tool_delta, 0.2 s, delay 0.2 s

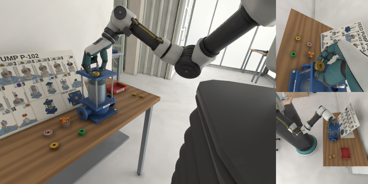R -151 202 593, 1 100 0, -85 1 -53, 21, tips 15 29 124, 24 66 125, 6 64 124, -10 40 60, -21 41 54. Base. Camera 435, 4 42 91, 99 -10 0

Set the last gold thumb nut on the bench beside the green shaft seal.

R504505472499500475485t501513497i499492498m500496499r500501497l500501497 B500500500
